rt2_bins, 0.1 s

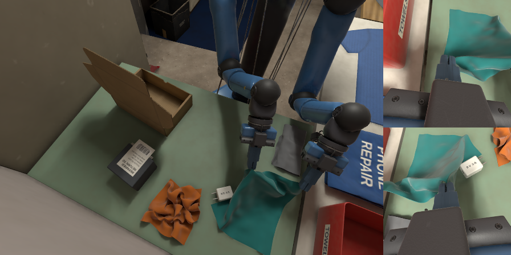R 650 153 117, 68 23 -70, 31 -95 -1, 1. L 644 313 118, 71 -3 -70, -4 -100 0, 1. Base. Camera 889 78 702, -41 -23 -88, -45 89 -2

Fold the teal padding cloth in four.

0 128 128 128 128 128 128 255 128 128 128 128 128 128 255 128 128 128
